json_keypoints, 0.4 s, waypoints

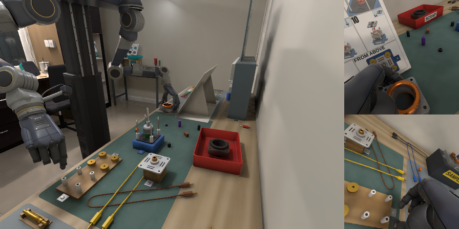R 381 -367 894, -1 0 -100, 100 -6 -1, 11, tips 15 28 124, 15 65 126, 6 43 74, -10 40 66, -22 39 60. L 246 304 833, 0 -42 -91, -100 -2 0, 72, tips 15 -5 125, 20 -91 126, 3 -92 125, -13 -92 121, -28 -89 109. Base. Camera 855 -502 1202, -53 75 -39, 81 59 2
{"right": {"points": [381.2, -367.3, 1013.8, 365.2, -366.2, 893.8, 395.9, -368.2, 893.7], "thumb": [14.9, 28.4, 124.3], "index": [15.3, 65.4, 125.8], "middle": [5.9, 43.1, 73.9], "ring": [-9.8, 40.2, 66.2], "little": [-21.6, 38.9, 59.6]}, "left": {"points": [245.2, 355.2, 941.5, 199.9, 303.7, 832.8, 291.6, 305.2, 832.6], "thumb": [14.8, -4.8, 124.9], "index": [20.0, -91.3, 125.7], "middle": [3.3, -91.7, 125.3], "ring": [-13.3, -91.7, 121.1], "little": [-27.6, -88.6, 109.4]}, "base": [0.0, 0.0, 0.000]}

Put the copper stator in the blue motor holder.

{"right": {"points": [381.4, -367.1, 1014.0, 365.5, -365.9, 894.0, 396.1, -367.9, 893.9], "thumb": [14.9, 28.5, 124.3], "index": [15.0, 65.3, 125.8], "middle": [5.7, 43.2, 73.5], "ring": [-9.8, 40.2, 65.7], "little": [-21.4, 38.8, 59.6]}, "left": {"points": [260.5, 328.2, 1014.3, 223.6, 276.6, 905.5, 300.3, 278.7, 905.6], "thumb": [17.9, -46.8, 116.9], "index": [19.9, -67.3, 124.7], "middle": [4.0, -78.0, 124.2], "ring": [-12.3, -83.7, 122.1], "little": [-27.6, -88.6, 109.7]}, "base": [0.1, 0.0, 0.000]}
